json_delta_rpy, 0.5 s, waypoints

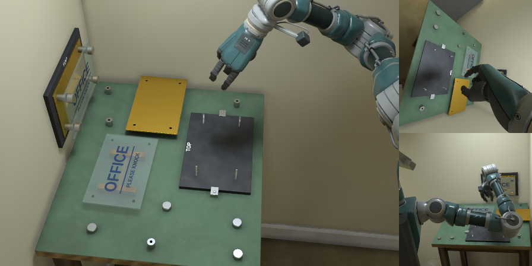R 332 -478 1113, 6 -46 -88, 74 62 -27, 3, tips 17 49 121, 21 93 125, 6 40 64, -12 94 121, -19 33 60. Base. Camera 618 444 1919, -15 -67 -73, -98 20 1

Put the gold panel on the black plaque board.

{"arm": {"position": {"x": 45.2, "y": -87.5, "z": -74.6}, "rotation": {"roll": -25.8, "pitch": 16.1, "yaw": 40.2}, "thumb": {"thumb_x": 0.3, "thumb_y": -0.3, "thumb_z": -0.2}, "index": {"index_x": 0.0, "index_y": -0.2, "index_z": 0.0}, "middle": {"middle_x": 0.1, "middle_y": -0.8, "middle_z": 0.0}, "ring": {"ring_x": -0.1, "ring_y": 0.5, "ring_z": 0.0}, "little": {"little_x": -2.0, "little_y": 4.7, "little_z": -5.1}}}
